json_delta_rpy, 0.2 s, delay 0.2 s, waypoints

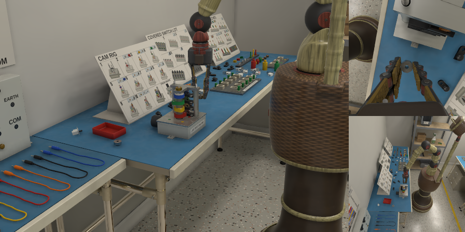R 462 109 115, 0 0 -100, 97 25 0, 26. Base. Camera -111 1580 615, 40 -85 -35, -91 -42 -2

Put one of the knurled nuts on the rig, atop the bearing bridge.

{"arm": {"position": {"x": 17.1, "y": 22.2, "z": 85.2}, "rotation": {"roll": -0.1, "pitch": 0.6, "yaw": 10.5}, "grip": 0.13}, "base": {"forward": -0.1, "left": 0.5, "turn_left": 0.0}}
